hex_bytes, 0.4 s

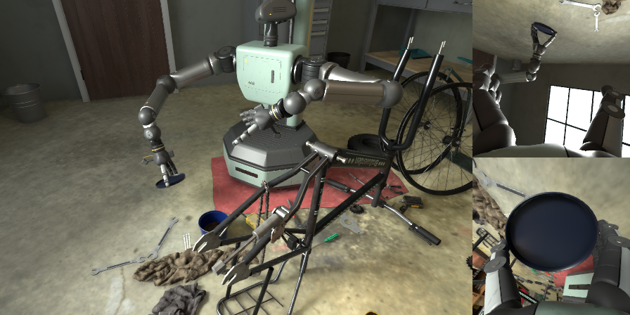R -332 825 1139, 27 92 -28, -9 32 94, 126, tips 0 -78 143, 23 77 145, 0 80 144, -23 76 145. L 3 501 997, -82 54 21, -22 5 -97, 126, tips 0 91 135, 23 -90 136, 0 -89 137, -23 -91 136. Camera 1002, -1 53 85, 100 2 0

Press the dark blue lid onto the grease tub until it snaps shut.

5D162B6E5B205826B00178008008008008008008007F48038008008008008008018008008000008008247F68008058028007F37F780080A800
